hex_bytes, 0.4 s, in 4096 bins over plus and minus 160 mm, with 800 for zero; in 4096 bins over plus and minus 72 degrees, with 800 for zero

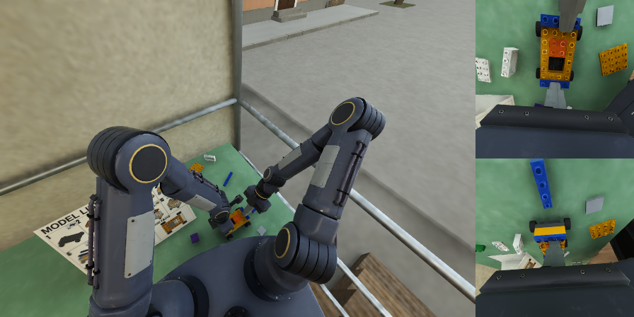R 34 727 269, -48 82 -32, 56 0 -83, 0. L -63 726 214, 0 100 0, 55 0 -83, 0. Base. Camera 804, 0 79 62, 100 0 0

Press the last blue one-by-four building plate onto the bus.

800800800800800800FFF7E67FF881800800800FFF800800800
